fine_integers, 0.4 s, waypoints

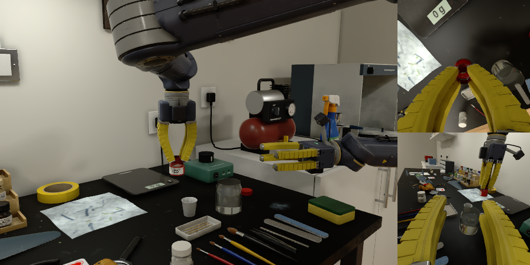R 455 241 898, 21 98 0, 98 -21 0, 62. L 594 432 880, 1 0 -100, -21 -98 -1, 13. Camera -200 731 1104, 90 -41 -18, -41 -91 0
45476,24099,89807,-13592,-11036,-13633,6165,59439,43248,87973,-31190,3346,-178,1291

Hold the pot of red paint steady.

45804,25737,89799,-13600,-11034,-13639,6108,51771,37304,90819,-31259,3358,-59,363
